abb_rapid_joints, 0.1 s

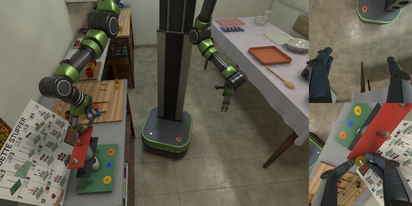R joints 3 50 33 13 -109 28, 704 -247 231, 17 -11 -98, 85 -49 20, 20, tips 0 -19 145, 12 18 147, -12 17 147. L joints 47 -18 90 -28 -100 -45, 170 390 24, 0 0 -100, -100 0 0, 126, tips 0 75 145, 12 -74 147, -12 -74 147. Torso joints 816. Base. Camera 1054 168 809, -68 -20 -70, -26 97 -2
T_ROB_R: MoveAbsJ [3.3,49.7,33.3,12.6,-108.5,28.2], vmax, fine, tool0;
T_ROB_R: g_MoveTo 20.2;
T_ROB_R: Set_thumb [0.0,-19.5,145.2];
T_ROB_R: Set_index [11.5,18.4,146.6];
T_ROB_R: Set_middle [-11.5,17.2,146.7];
T_ROB_L: MoveAbsJ [46.9,-18.2,90.1,-28.3,-100.4,-44.8], vmax, fine, tool0;
T_ROB_L: g_MoveTo 126.1;
T_ROB_L: Set_thumb [0.0,75.2,145.4];
T_ROB_L: Set_index [11.5,-74.1,146.5];
T_ROB_L: Set_middle [-11.5,-74.1,146.5];
Set_torso [815.9];
Set_base [0.0,0.0,0.0];

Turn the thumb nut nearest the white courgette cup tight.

T_ROB_R: MoveAbsJ [4.4,45.7,40.9,25.9,-99.2,64.9], vmax, fine, tool0;
T_ROB_R: g_MoveTo 5.6;
T_ROB_R: Set_thumb [0.0,-7.6,141.1];
T_ROB_R: Set_index [11.5,10.2,144.1];
T_ROB_R: Set_middle [-11.5,9.3,144.2];
Set_base [0.1,0.0,0.0];
